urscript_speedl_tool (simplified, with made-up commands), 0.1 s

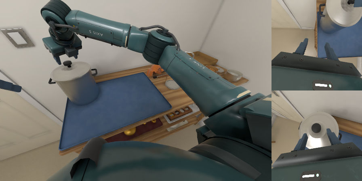R -324 194 410, -51 78 37, 59 0 80, 66. L -422 202 207, -9 87 49, 99 0 17, 58. Base. Camera 476, 0 70 71, 100 0 0

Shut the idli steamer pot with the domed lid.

right: speedl(in_tool([-0.123, -0.002, -0.171, 0.00, 0.00, 0.00]), a=5)
right: rq_move(103)
left: speedl(in_tool([0.000, 0.000, 0.000, 0.00, 0.00, 0.00]), a=5)
left: rq_move(121)
set_base([0.000, 0.000, 0.00])
